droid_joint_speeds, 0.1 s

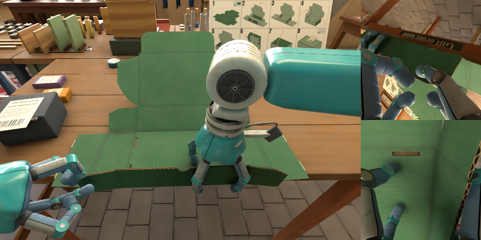R joints 47 22 -69 94 53 -88 -62, 354 -68 16, -4 1 -100, -74 68 3, 80, tips 0 -46 123, 47 0 123, 0 47 123, -46 0 123. L joints -19 21 -15 125 51 -61 -46, 296 152 61, 40 -68 -62, -32 53 -79, 6, tips 0 0 123, 19 0 91, 0 -20 91, -19 0 91. Torso joints 533. Base. Head 0 42. Camera 157 0 334, 75 0 -67, 0 -100 0

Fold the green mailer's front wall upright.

[-0.03, 0.02, -0.02, 0.07, -0.10, 0.04, 0.05, 0.36, 0.000, 0.000, 0.000, 0.000, 0.000, 0.000, 0.000, 0.000, 0.000, -0.009, 0.000, -0.007, 0.51, 0.22, -0.01, -0.44, 0.56, -0.14, -0.34, 0.95, 0.000, 0.000, 0.000, 0.000, 0.000, 0.000, 0.000, 0.000, 0.000, 0.000, 0.000, 0.000, 0.000, 0.000, 0.000, 0.00, 0.00, 0.00]
